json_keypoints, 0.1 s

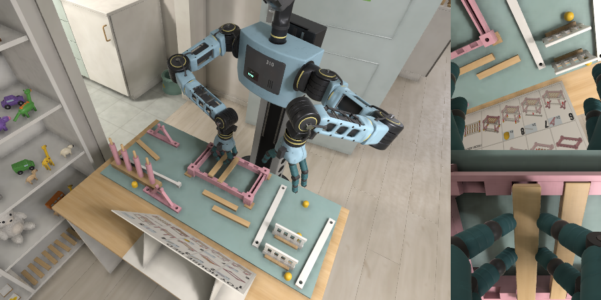R 364 50 69, 0 1 -100, -27 96 0, 15, tips 19 -15 130, 19 16 130, -19 16 131, -19 -15 130. L 423 355 319, 0 0 -100, 15 99 0, 112, tips 19 66 131, 19 -66 131, -19 -66 131, -19 66 131. Base. Camera 927 570 961, -50 -45 -74, -71 70 5
{"right": {"points": [363.8, 49.5, 189.2, 369.2, 33.1, 69.1, 359.7, 67.2, 69.3], "thumb": [18.6, -15.0, 130.0], "index": [18.6, 16.5, 130.3], "middle": [-18.6, 16.2, 130.5], "ring": [-18.6, -15.4, 130.5]}, "left": {"points": [423.4, 355.2, 438.5, 433.2, 420.4, 318.6, 413.4, 290.2, 318.5], "thumb": [18.6, 66.0, 131.1], "index": [18.6, -66.1, 131.0], "middle": [-18.6, -66.1, 131.0], "ring": [-18.6, 66.0, 131.1]}, "base": [0.0, 0.0, 0.000]}

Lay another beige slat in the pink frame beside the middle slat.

{"right": {"points": [362.6, 45.6, 182.6, 367.4, 37.6, 62.5, 361.8, 57.5, 62.7], "thumb": [18.6, 5.3, 120.0], "index": [18.6, -16.5, 111.3], "middle": [-18.6, -16.2, 111.6], "ring": [-18.6, 17.5, 111.5]}, "left": {"points": [423.3, 354.9, 438.5, 433.3, 420.2, 318.7, 413.4, 290.0, 318.4], "thumb": [18.6, 66.1, 131.0], "ring": [-18.6, 66.1, 131.0]}, "base": [0.0, -0.1, 0.000]}
